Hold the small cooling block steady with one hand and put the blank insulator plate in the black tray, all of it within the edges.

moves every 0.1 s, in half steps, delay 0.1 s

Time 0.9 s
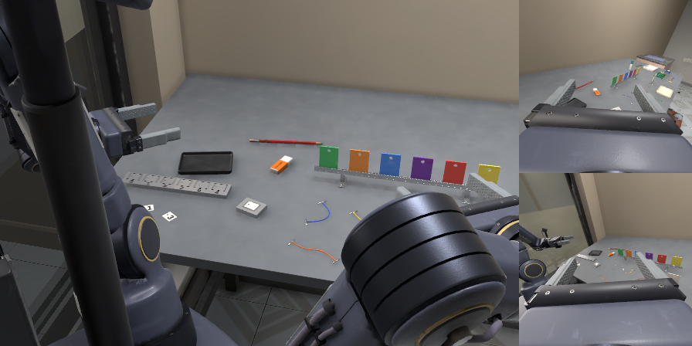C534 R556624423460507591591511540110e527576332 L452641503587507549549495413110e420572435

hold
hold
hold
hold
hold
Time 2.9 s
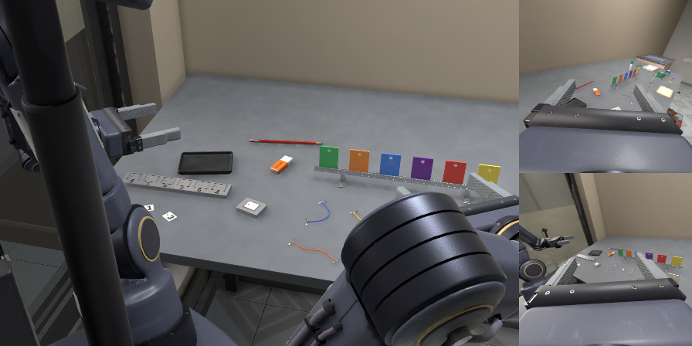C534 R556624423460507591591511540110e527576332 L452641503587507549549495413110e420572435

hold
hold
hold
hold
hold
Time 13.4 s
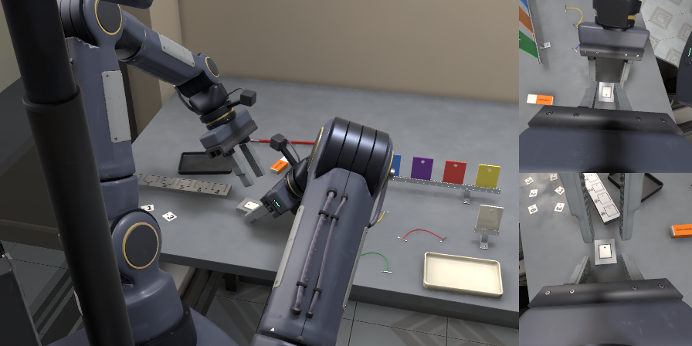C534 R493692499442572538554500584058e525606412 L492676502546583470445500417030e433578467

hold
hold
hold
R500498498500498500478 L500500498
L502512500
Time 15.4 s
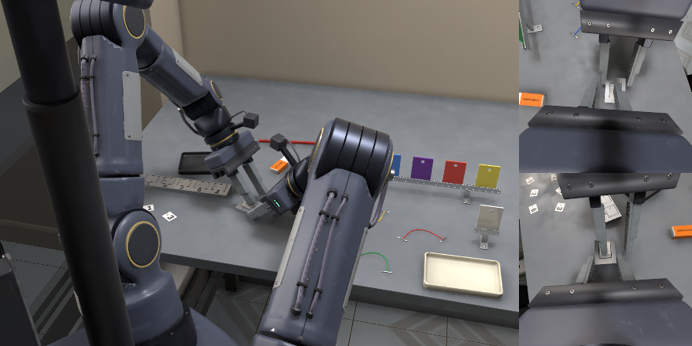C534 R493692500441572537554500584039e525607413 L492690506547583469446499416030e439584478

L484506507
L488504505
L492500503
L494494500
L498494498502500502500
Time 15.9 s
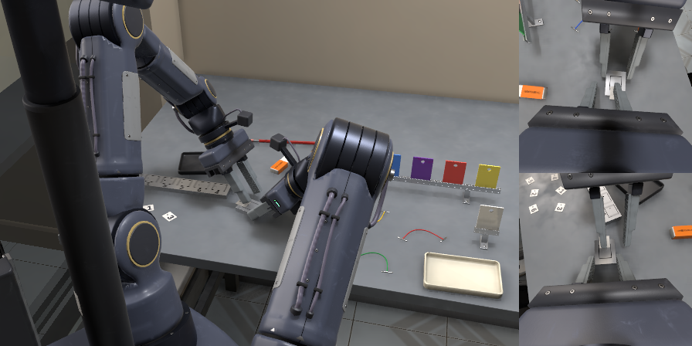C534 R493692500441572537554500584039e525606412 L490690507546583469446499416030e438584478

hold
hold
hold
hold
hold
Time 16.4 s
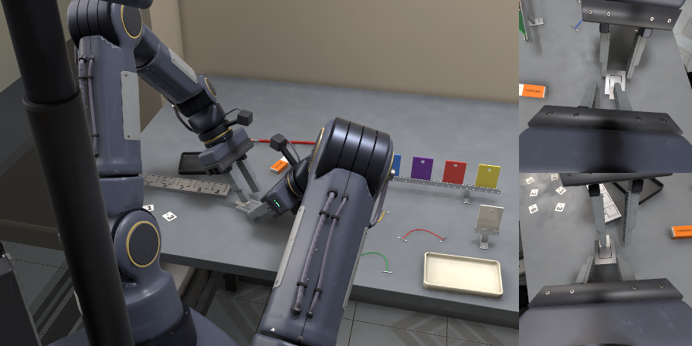C534 R493692500441572538554500584039e525606412 L490690507546584470446500416030e438583477

hold
hold
hold
hold
hold
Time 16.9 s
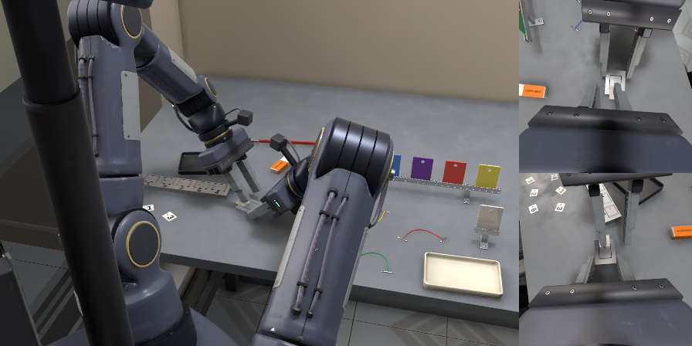C534 R493692500441572538554500584039e525606412 L490690507546584470446500416030e438583477

hold
hold
hold
hold
hold
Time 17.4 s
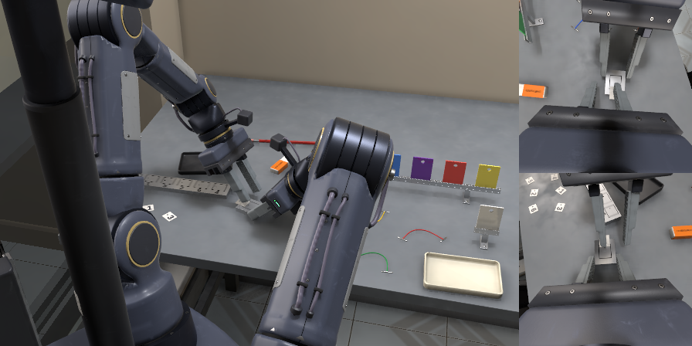C534 R493692500441572538554500584039e525606412 L490690507546584470446500416030e438583477

hold
hold
hold
hold
hold
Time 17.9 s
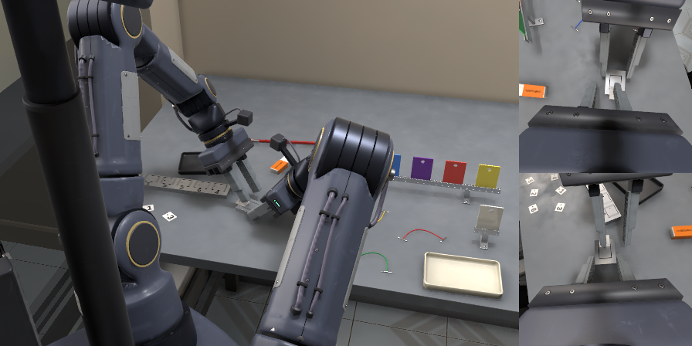C534 R493692500441572538554500584039e525606412 L490690507546584470446500416030e438583477

hold
hold
L498498496
L486498493
L473498488
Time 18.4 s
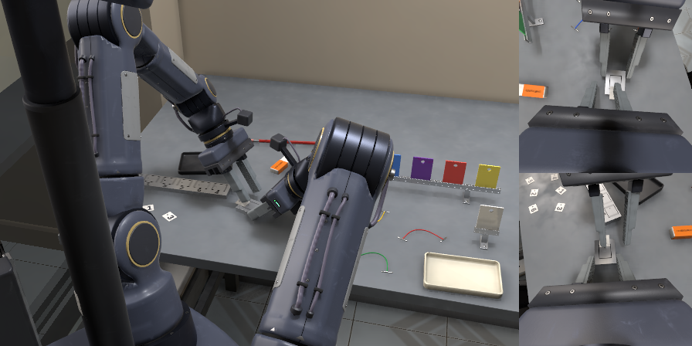C534 R493692500441572538554500584039e525606412 L489690507546584470446500416030e437583477

L471498486
L477498489
L488502493
L496508496
L500510498
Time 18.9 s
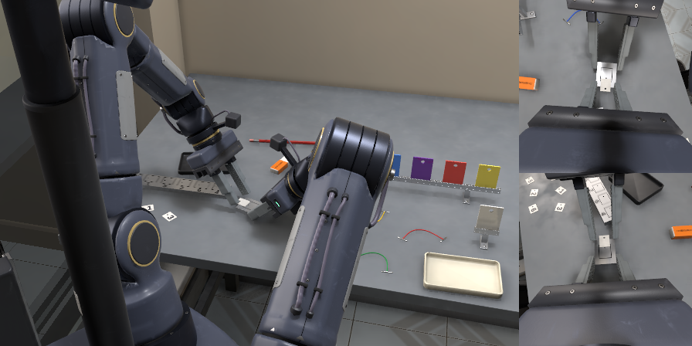C534 R493692500441572538554500584039e525606412 L484690505546584470446500416030e436582475

L500506498
L500502498
hold
hold
hold
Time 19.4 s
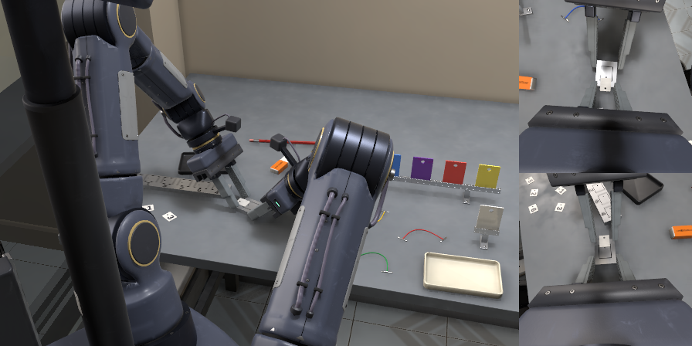C534 R493692500441572538554500584039e525606412 L484692505546584470446500416030e436583476

hold
hold
hold
hold
hold
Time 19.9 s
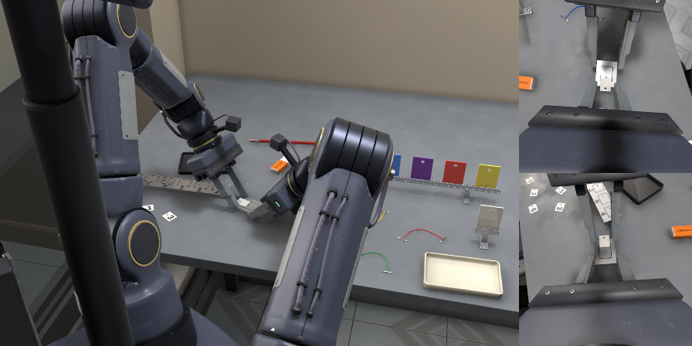C534 R493692500441572538554500584039e525606412 L484692505546584470446500416030e436583476

hold
hold
hold
hold
hold
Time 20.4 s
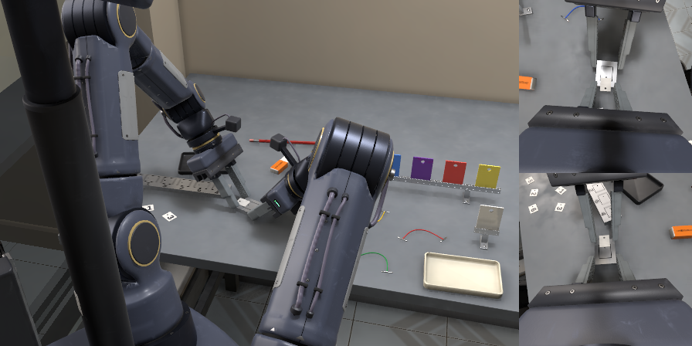C534 R493692500441572538554500584039e525606412 L484692505546584470446500416030e436583476

hold
hold
hold
L498498498500500500488
hold
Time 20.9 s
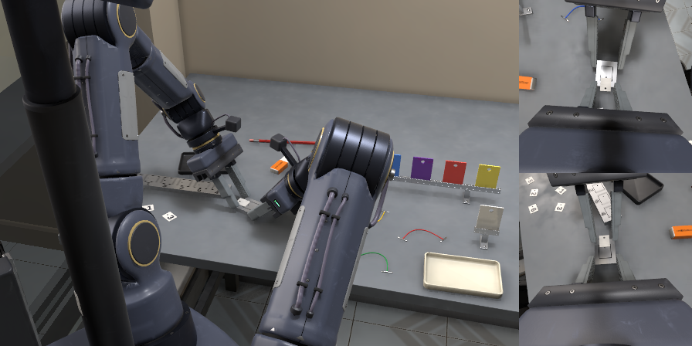C534 R493692500441572538554500584039e525606412 L484692505546584470446500416030e436583476

hold
hold
L500500498502500500497
hold
hold
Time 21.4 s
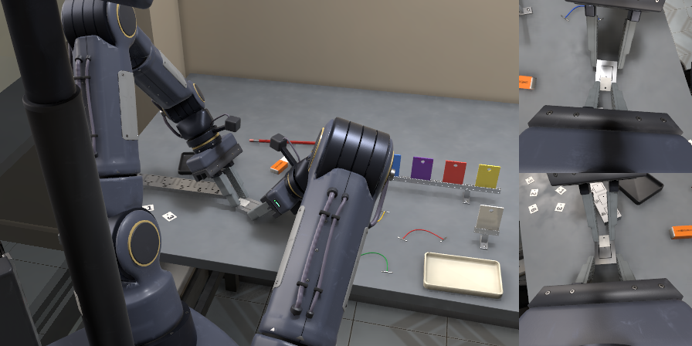C534 R493692500441572538554500584039e525606412 L484692505546584470446500416019e436583476

L500498498500500500496
L500498498500500500508
hold
hold
hold
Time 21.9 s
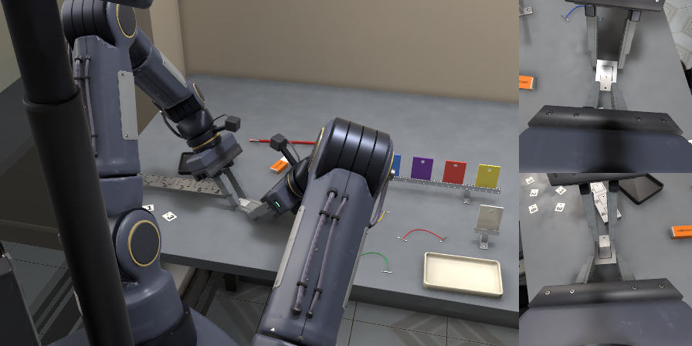C534 R493692500441572538554500584039e525606412 L484692505546584470446500416019e436583476

hold
hold
hold
hold
hold
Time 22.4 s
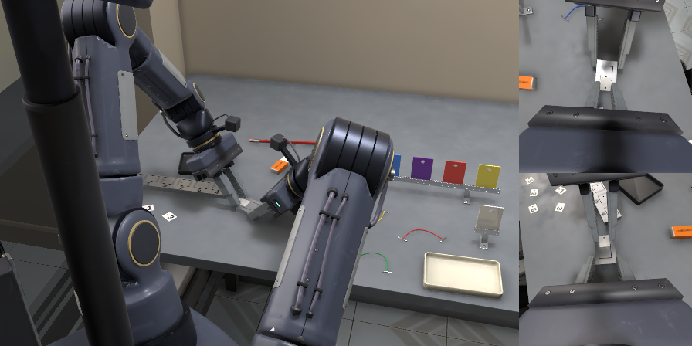C534 R493692500441572538554500584039e525606412 L484692505546584470446500416019e436583476

hold
hold
hold
hold
hold
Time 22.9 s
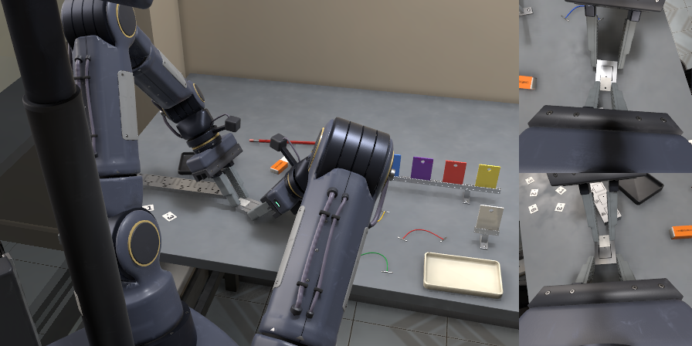C534 R493692500441572538554500584039e525606412 L484692505546584470446500416019e436583476

hold
hold
L500496498
L498484500500496500500
L494470504500492502500
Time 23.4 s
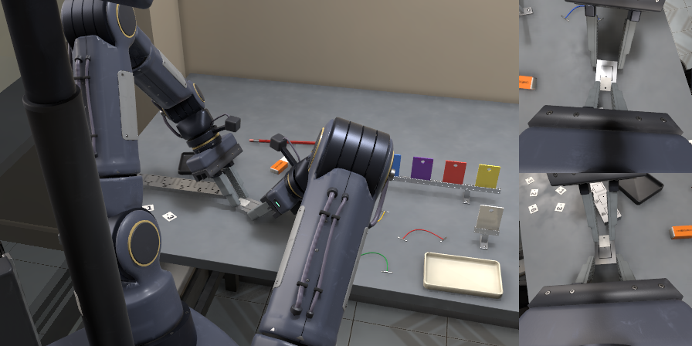C534 R493692500441572538554500584039e525606412 L484691505546584470446500416019e435582475

L489462513500482502500
L485462521500470504500
L482468529500464504500
L478476537500464504500
L477482544500464504500
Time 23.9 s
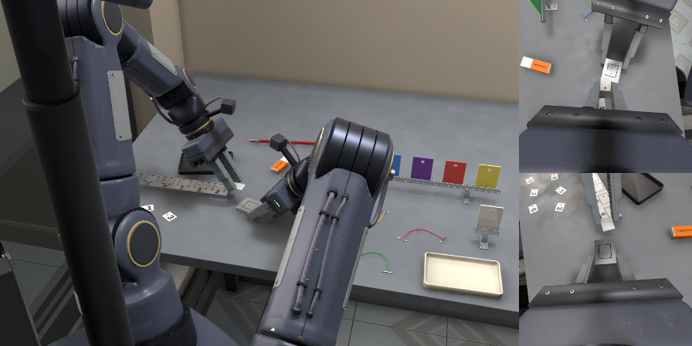C534 R493692500441572538554500584039e525606412 L480683511549585481466498406019e431579468

L477488544500464506500
L475492546500462506500
L475494546500462504500
L475496546500462504500
L475498546502464506500
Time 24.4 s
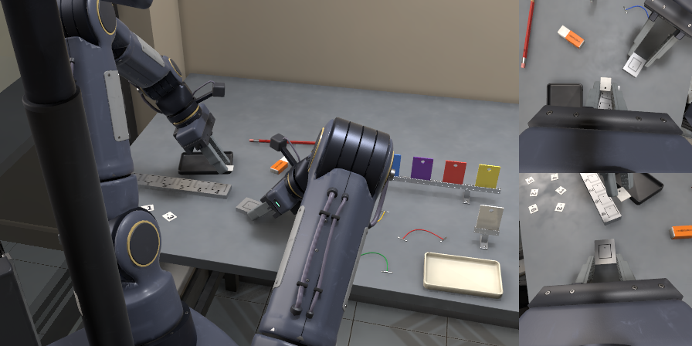C534 R493692500441572538554500584039e525606412 L474681523549587497499497400019e431578467

L477502546502464506500
L475504546500464506500
L475506546500464504500
L475508544500464504500
L477516540500462506500
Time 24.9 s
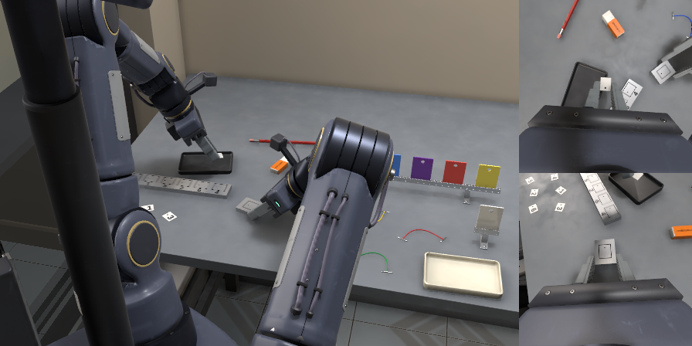C534 R493692500441572538554500584039e525606412 L468682536544589512531498405019e432579469

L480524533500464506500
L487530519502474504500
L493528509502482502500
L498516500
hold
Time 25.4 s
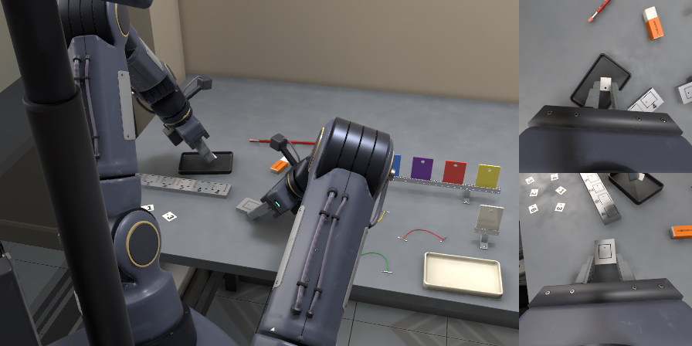C534 R493692500441572538554500584039e525606412 L464689542536590523553500415019e435581473

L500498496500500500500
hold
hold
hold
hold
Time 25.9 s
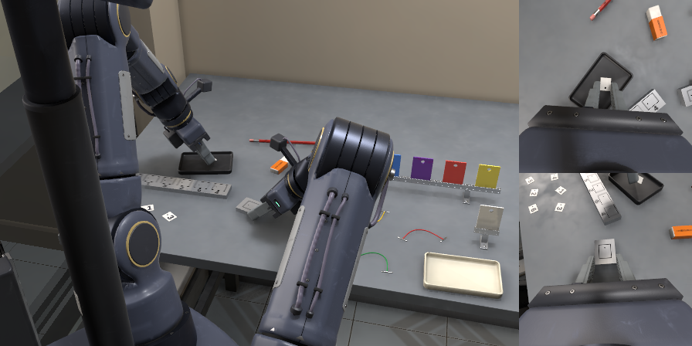C534 R493692500441572538554500584039e525606412 L464689542536590523553500415019e435581473

hold
hold
hold
hold
hold
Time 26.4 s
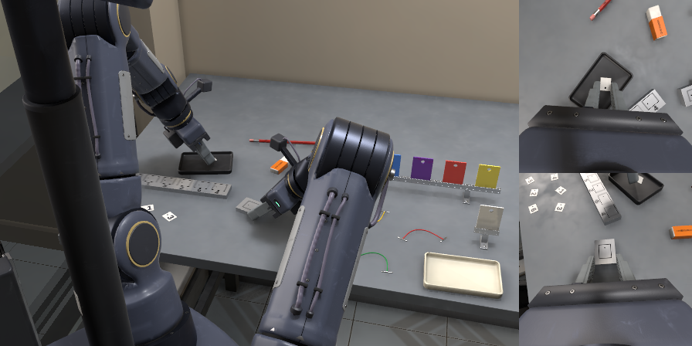C534 R493692500441572538554500584039e525606412 L464689542536590523553500415019e435581473

hold
hold
hold
hold
hold
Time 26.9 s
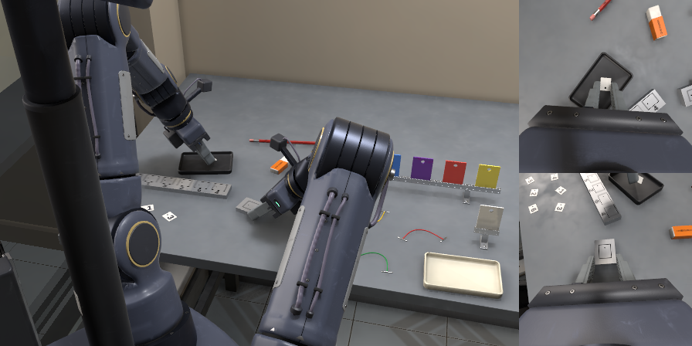C534 R493692500441572538554500584039e525606412 L464689542536590523553500415019e435581473

hold
hold
hold
hold
hold
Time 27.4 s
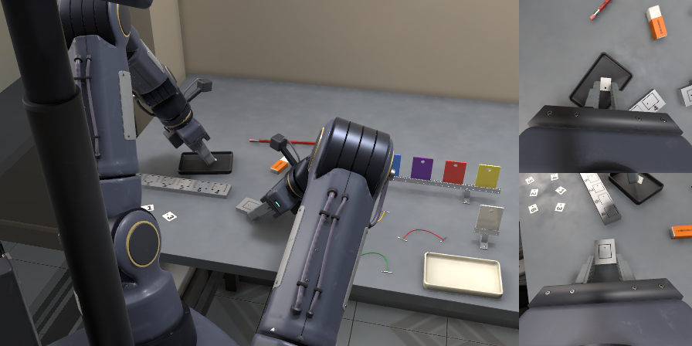C534 R493692500441572538554500584039e525606412 L464689542536590523553500415019e435581473

hold
hold
hold
hold
hold
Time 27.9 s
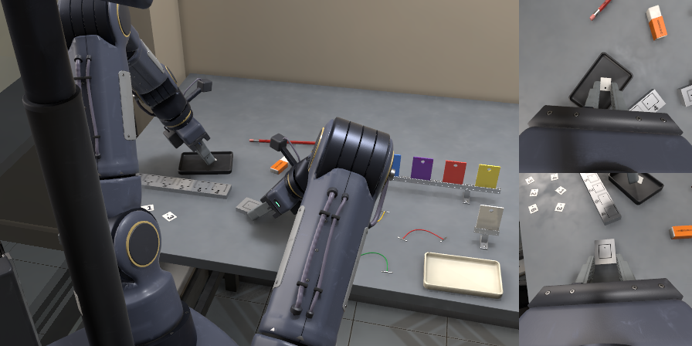C534 R493692500441572538554500584039e525606412 L464689542536590523553500415019e435581473

hold
hold
hold
hold
hold
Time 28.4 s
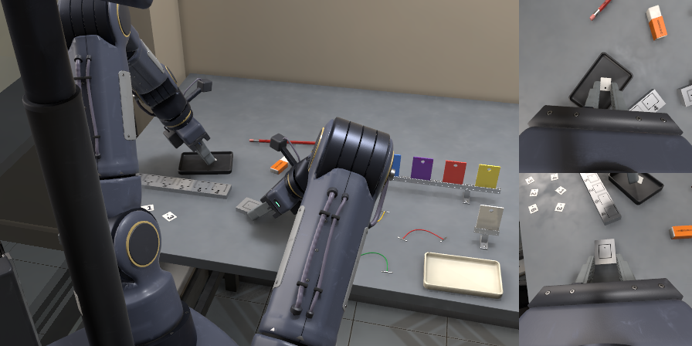C534 R493692500441572538554500584039e525606412 L464689542536590523553500415019e435581473

hold
hold
hold
hold
hold
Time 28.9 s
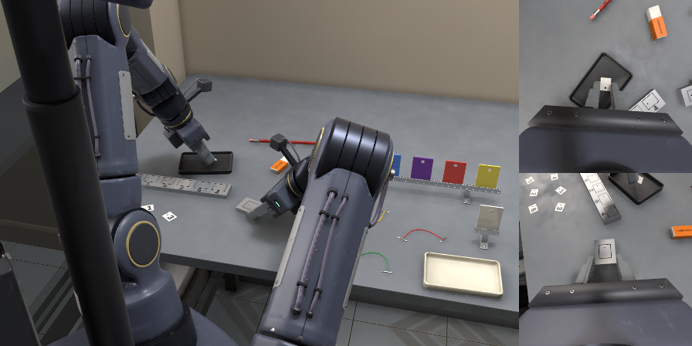C534 R493692500441572538554500584039e525606412 L464689542536590523553500415019e435581473

hold
hold
hold
hold
hold
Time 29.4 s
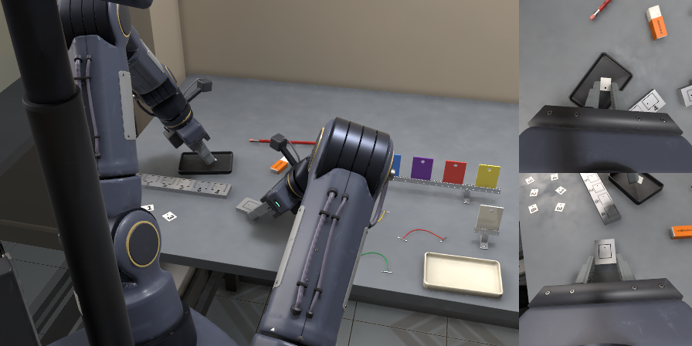C534 R493692500441572538554500584039e525606412 L464689542536590523553500415019e435581473

hold
hold
hold
hold
hold
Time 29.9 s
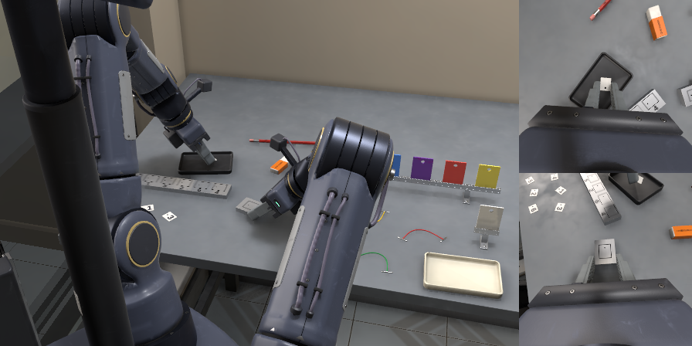C534 R493692500441572538554500584039e525606412 L464689542536590523553500415019e435581473

hold
hold
hold
hold
hold
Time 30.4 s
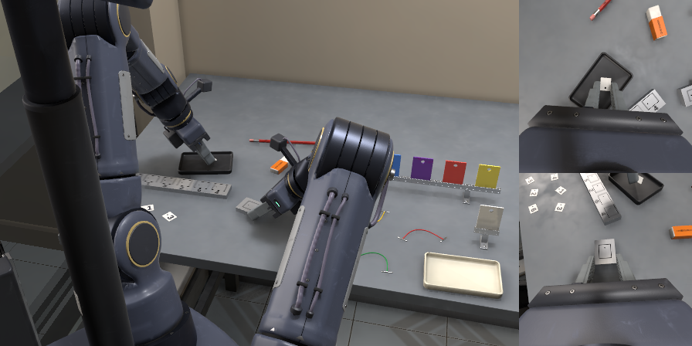C534 R493692500441572538554500584039e525606412 L464689542536590523553500415019e435581473

hold
hold
hold
hold
L496506500
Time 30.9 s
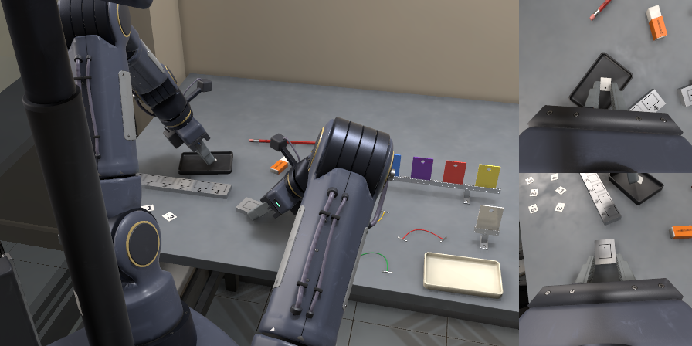C534 R493692500441572538554500584039e525606412 L464689542536590523553500415019e435581473

L492514503
L492516503
L494510500
hold
hold
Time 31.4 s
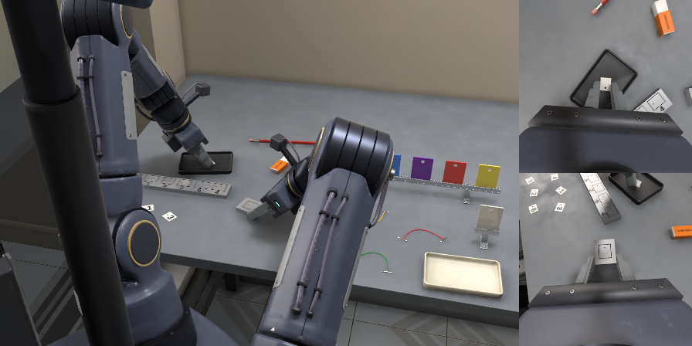C534 R493692500441572538554500584039e525606412 L463692543536590523553500415019e435582475

hold
hold
L500498498500500500515
hold
hold
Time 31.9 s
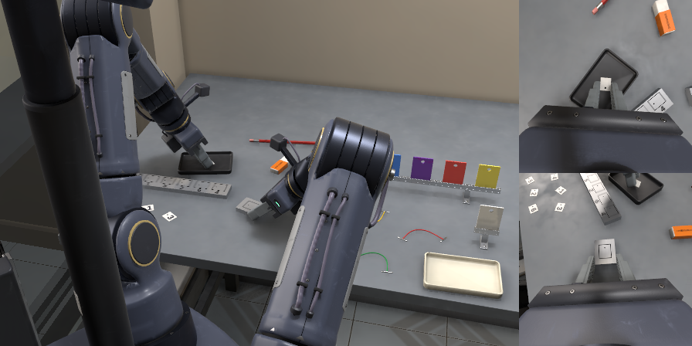C534 R493692500441572538554500584039e525606412 L463692543536590523553500415019e435582475

hold
hold
hold
hold
R500498498500500500525 L500488498
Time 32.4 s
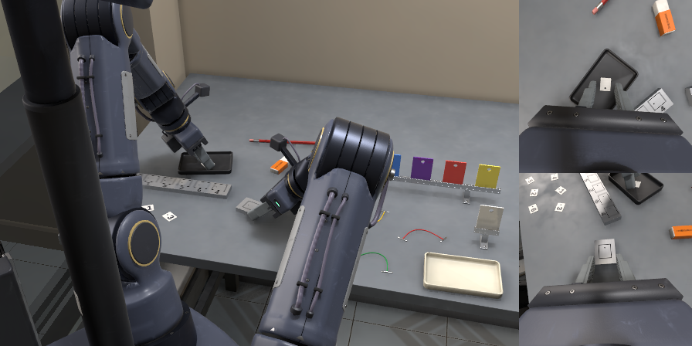C534 R493692500441572538554500584039e525606412 L463692543536590522553500415034e435582475

L500476498
L498464496
L496456494
L491448493502500498500
R502498496 L487444491504500496500
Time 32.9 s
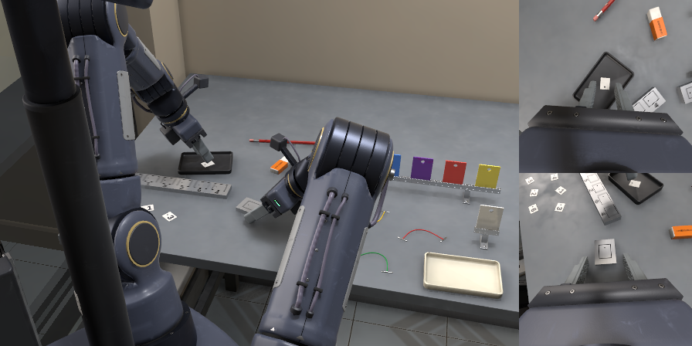C534 R493692500441572537554500584064e525606412 L462685542536590523553500415034e433579469

R507490491 L483446487504500494500
R515478487 L481446485
R523464482500502498500 L481452485502500496500
R531452478498500496500 L485458487504500496500
R532444476493500492500 L485464489
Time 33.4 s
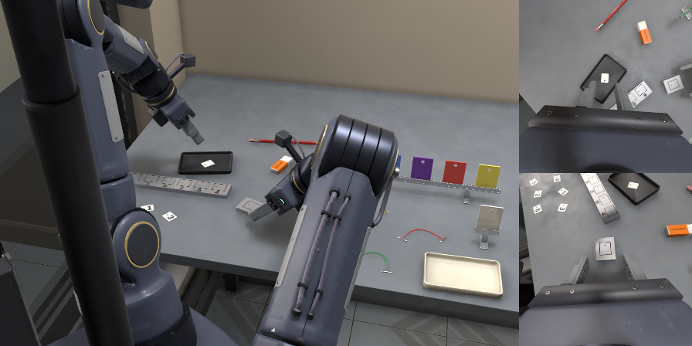C534 R496687497442572538554500584064e526602408 L458672540540588525553500415034e426576459

R534440476491500487500 L487466489502500496500
R531442478491500487500 L487472491
R525450480493500488500 L489478491502500498500
R521460485493500490500 L494486494
R515470487495500492500
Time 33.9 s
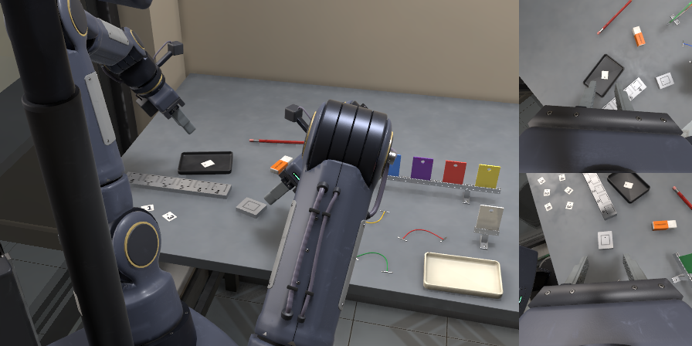C534 R504674492450580533554500584064e521593402 L455665538542587527553500415034e423574454

R510482493
R504494496
hold
hold
hold
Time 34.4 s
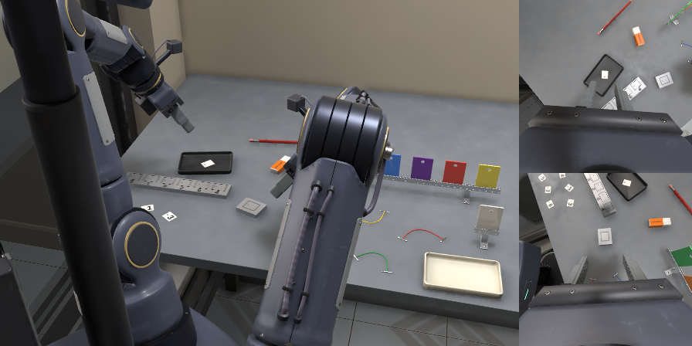C534 R506671491452582532554500584064e521592401 L455665538542587526553500415034e423574454

hold
hold
hold
hold
hold
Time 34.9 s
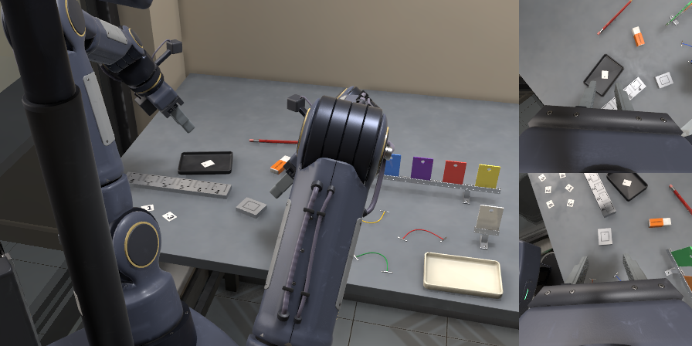C534 R506671491452582531554500584064e521592401 L455665538542587527553500415034e423574454

hold
hold
hold
hold
hold
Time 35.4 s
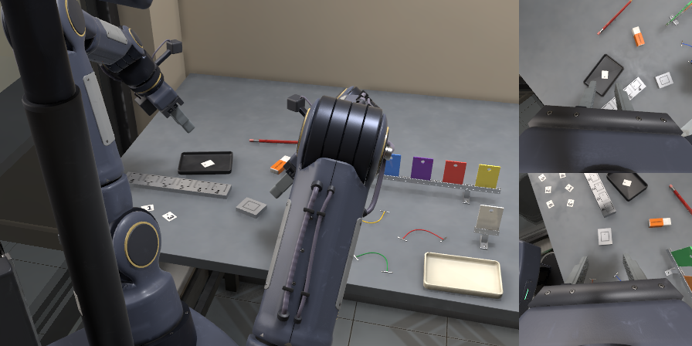C534 R506671491452582532554500584064e521592401 L455665538542587527553500415034e423574454

hold
hold
hold
hold
hold
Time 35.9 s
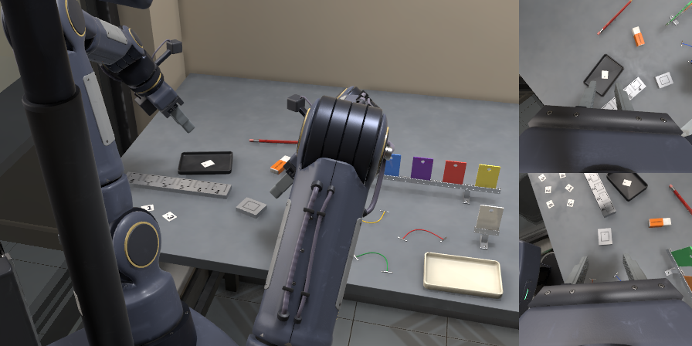C534 R506671491452582532554500584064e521592401 L455665538542587527553500415034e423574454

hold
hold
hold
hold
hold
